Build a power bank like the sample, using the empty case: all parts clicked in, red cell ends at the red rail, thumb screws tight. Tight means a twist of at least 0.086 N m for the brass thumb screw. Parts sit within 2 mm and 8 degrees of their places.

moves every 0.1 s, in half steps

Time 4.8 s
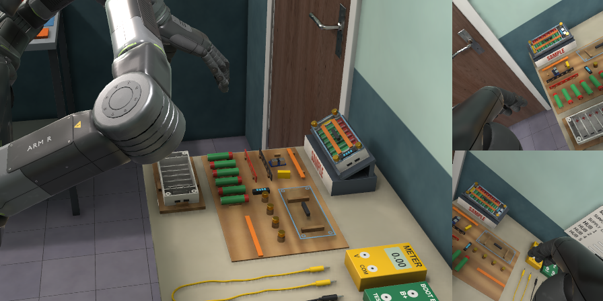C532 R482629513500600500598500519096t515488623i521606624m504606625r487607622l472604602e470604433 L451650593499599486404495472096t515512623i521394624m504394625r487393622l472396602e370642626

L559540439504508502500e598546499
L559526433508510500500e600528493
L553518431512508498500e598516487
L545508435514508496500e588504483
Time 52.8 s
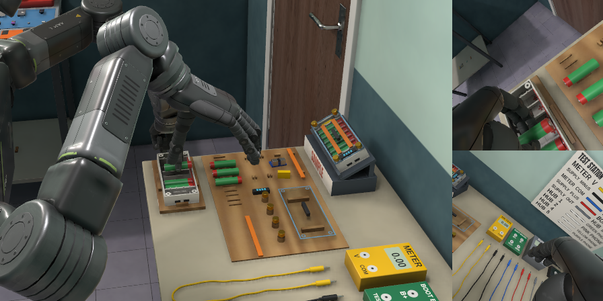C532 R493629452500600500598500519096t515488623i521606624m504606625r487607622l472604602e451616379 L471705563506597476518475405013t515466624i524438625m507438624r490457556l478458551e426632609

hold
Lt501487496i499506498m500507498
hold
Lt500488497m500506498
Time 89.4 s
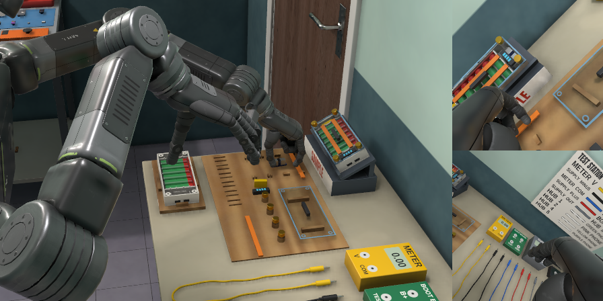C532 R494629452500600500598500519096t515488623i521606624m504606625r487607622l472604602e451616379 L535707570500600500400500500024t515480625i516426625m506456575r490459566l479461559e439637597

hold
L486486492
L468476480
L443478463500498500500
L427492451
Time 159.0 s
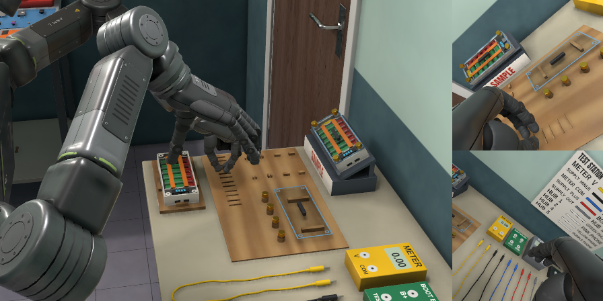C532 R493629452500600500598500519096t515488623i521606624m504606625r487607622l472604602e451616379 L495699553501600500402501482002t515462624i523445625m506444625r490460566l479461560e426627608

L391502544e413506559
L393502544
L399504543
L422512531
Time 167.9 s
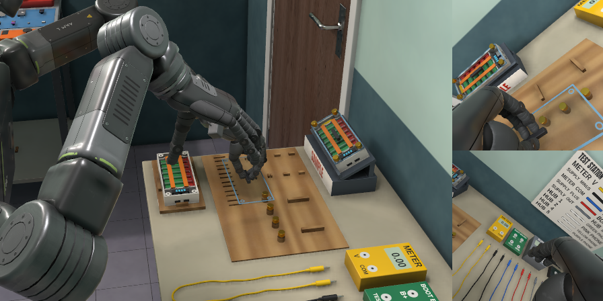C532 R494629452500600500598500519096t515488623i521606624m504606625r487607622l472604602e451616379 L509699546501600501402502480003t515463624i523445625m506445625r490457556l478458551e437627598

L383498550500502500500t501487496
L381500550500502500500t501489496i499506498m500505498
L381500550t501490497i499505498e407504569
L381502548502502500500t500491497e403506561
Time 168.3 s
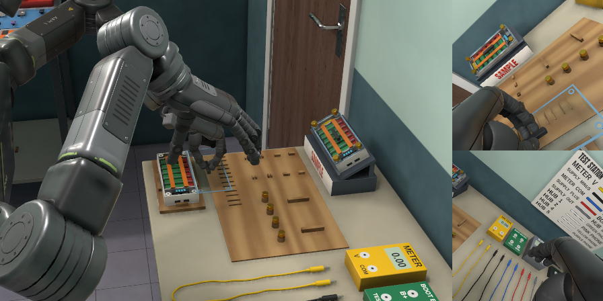C532 R493629452500600500598500519096t515488623i521606624m504606625r487607622l472604602e451616379 L486699556502600501402502481004t515463624i523445625m506445625r490457556l478458551e420627612

L389504546t500492497m499505498e401512555
L411512537i500504499m500504498
L440522525500502502500m500504498
L472516512t501489496i499505498m500505497
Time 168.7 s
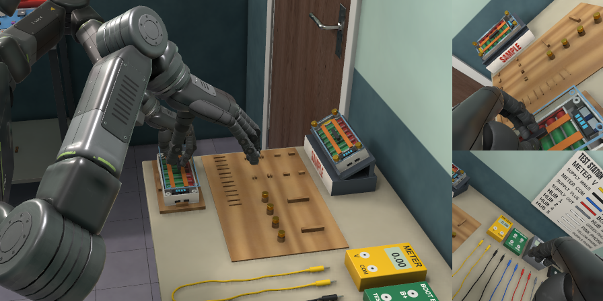C532 R493629452500600500598500519096t515488623i521606624m504606625r487607622l472604602e451616379 L471702563502600502402503482004t515464624i524445625m507445625r490457556l478458551e404630621

hold
hold
Lt501486495i499507497m499507497
Lt502483494i499508497m499508496
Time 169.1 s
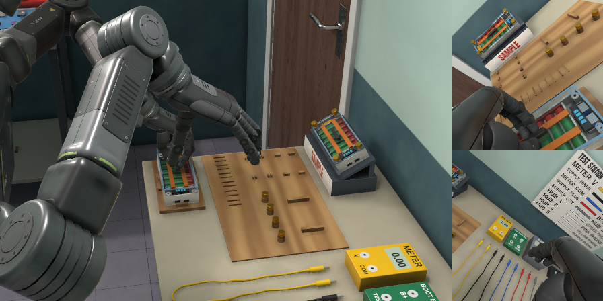C532 R494629452500600500598500519096t515488623i521606624m504606625r487607622l472604602e451616379 L471702563502600502402502483003t515463624i523445625m506445625r490457556l478458551e403631621

L498496500t502482494i498509497m499509496
hold
L498496498t502483494
Lt501485495i499508497m499508497
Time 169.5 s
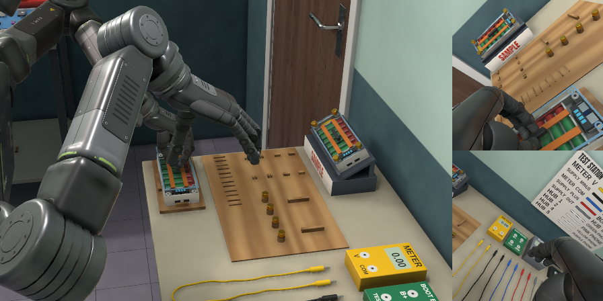C532 R493629452500600500598500519096t515488623i521606624m504606625r487607622l472604602e451616379 L471702563502600502402502483003t515463624i523445625m506445625r490457556l478458551e403631621

Lt501488496i499506497m500506497
Lt501490497i499505498m500505498
Lt501492498i499504499m500504498
Lt501493498i500504499
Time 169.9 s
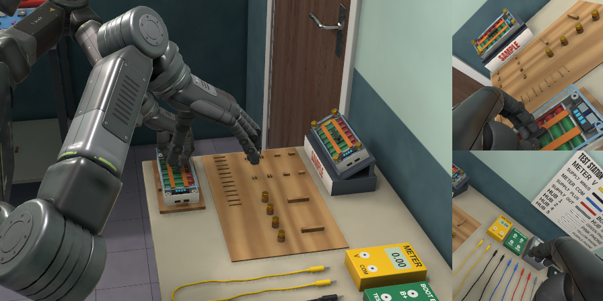C532 R493629452500600500598500519096t515488623i521606624m504606625r487607622l472604602e451616379 L471702562502600502402502483004t515464624i523445626m506445626r490457556l478458551e403631621

L498502500t500494498i500504499m500503498
L498508500502500498500t500495499i500502499r500500501l500500501
L500512500t500496499m500502499r500500502l501501502
L500510498t500496499r500501503
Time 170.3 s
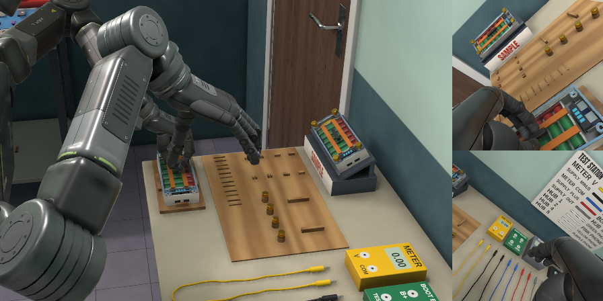C532 R493629452500600500598500519096t515488623i521606624m504606625r487607622l472604602e451616379 L471704563503600503402503483005t515464625i524445625m507445625r490457557l478458552e404632621

L500508500l501501502
L498506500r500501502
L498504500
L498502500
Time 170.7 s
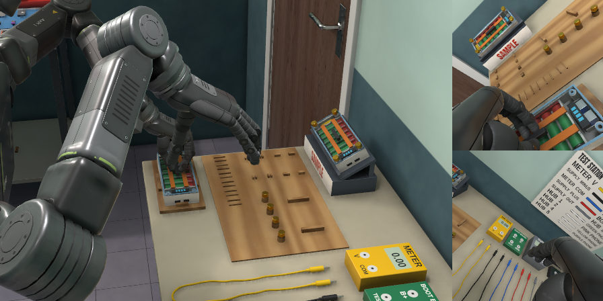C532 R493629452500600500598500519096t515488623i521606624m504606625r487607622l472604602e451616379 L471705563503600503402503483005t515464624i524445625m507444625r490459560l479459554e404633621

L498502500
Lt500495498
hold
Lt501494498m499503499r500499499
Lt501491497i499504498m499505498l500500499
Lm500504498
Lt500497499i500501499m500501499
L498498500t500501500i500499500m500499500r500501501l500500501
L498496498t500502500i500498500m500498500
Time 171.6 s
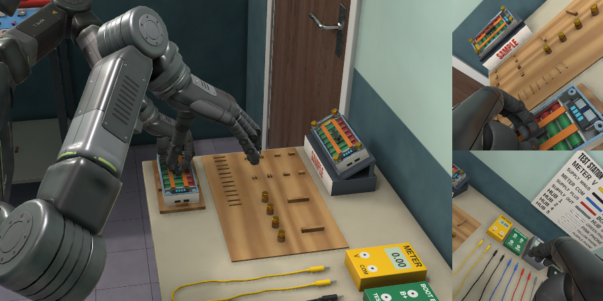C532 R493629452500600500598500519096t515488623i521606624m504606625r487607622l472604602e451616379 L471706563503600503402503483006t515464624i524444625m506444625r490458559l479459553e404633621

L500492498t500503500i500498500m500498500
L500480498t500503500i500498500m500497500
L500472500t500506500i500493500m500493500r500500501l500500501
L498476500i500493501m500493500r500500502l501501503
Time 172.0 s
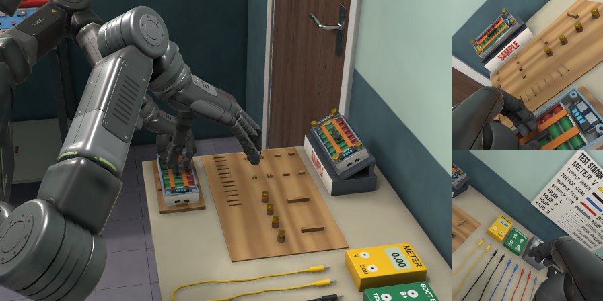C532 R494629452500600500598500519096t515488623i521606624m504606625r487607622l472604602e451616379 L471704562503600503402503483011t515467624i524441625m506441625r490459560l478459554e404632621

Lr499499503l501501504
Li500498500r499500503l500501504
Lt500500501r500500502l500500502
Lr500500502l500500502
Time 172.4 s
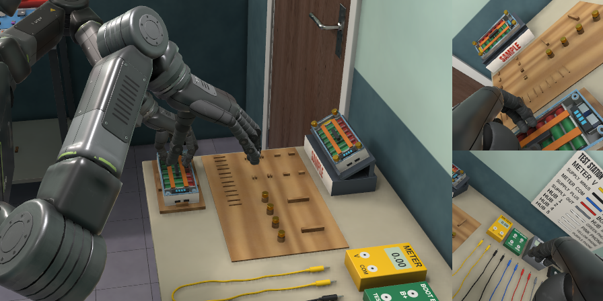C532 R493629452500600500598500519096t515488623i521606624m504606625r487607622l472604602e451616379 L471702562503600503402503483022t515472624i524435625m506435625r490459563l479461558e404631621

Lr500500502
L502496500
L518490494500502500500r500501501
L538486487500506500500e534480482
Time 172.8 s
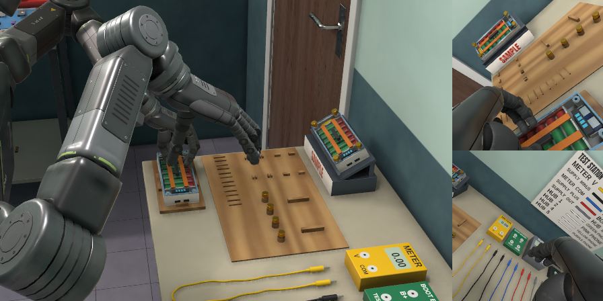C532 R493629452500600500598500519096t515488623i521606624m504606625r487607622l472604602e451616379 L473701562503600502401503483022t515471625i524435625m506435625r490459566l479461560e404631621

L570488475500510502500
L594494467498514502500
L609498464498516502500
L613500462498516500500e581488449
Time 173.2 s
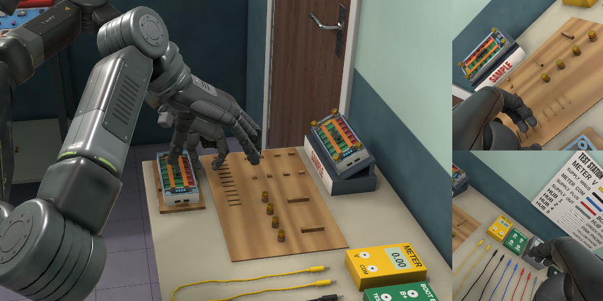C532 R494629452500600500598500519096t515488623i521606624m504606625r487607622l472604602e451615379 L491700556501600502400501493022t515471625i524435625m506435625r490460566l479461560e417628614

L613498462498516500500
L611500464498516500500
L609502464498516500500
L603512465498514500500
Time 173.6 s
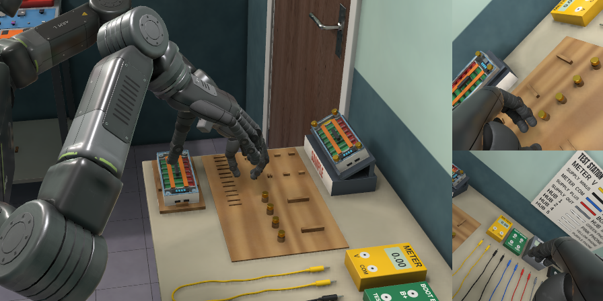C532 R494629452500600500598500519096t515488623i521606624m504606625r487607622l472604602e451616379 L513701548500600500400500503022t515471625i524435625m506435625r490460566l479461560e432627603

L574524475500510498500e551520451
L542534487500506498500e532522468
L514528496e514516486
hold
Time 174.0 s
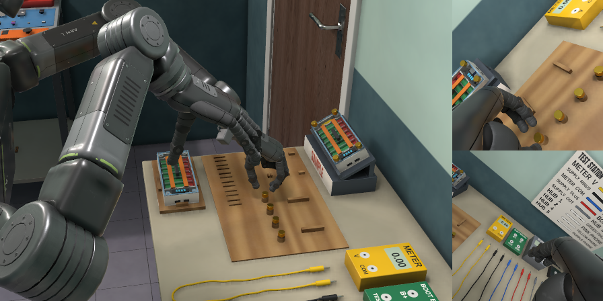C532 R494629452500600500598500519096t515488623i521606624m504606625r487607622l472604602e451616379 L521707545500600500400500507022t515471625i524435625m506435625r490460566l479461560e440631595

hold
L498498502
hold
L500504502
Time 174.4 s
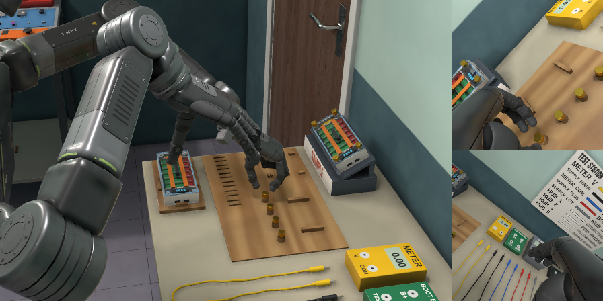C532 R493629452500600500598500519096t515488623i521606624m504606625r487607622l472604602e451616379 L521707545500600500400500507022t515471625i524435625m506435625r490460566l479461560e440631595

L498514500500502500500
L498522500
L498522502
L498518502
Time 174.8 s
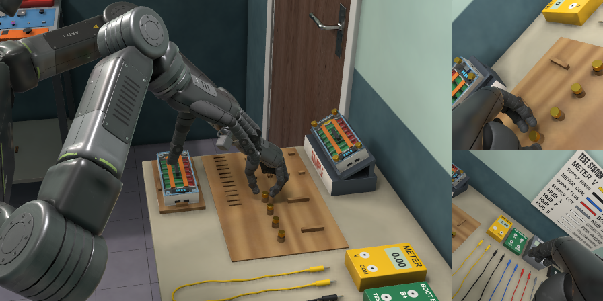C532 R494629452500600500598500519096t515488623i521606624m504606625r487607622l472604602e451616379 L521711546500600500400500508022t515471625i524435625m506435625r490460566l479461560e440633595

L498512500
hold
L498500500
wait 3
Lt500496500i500502500m500503500
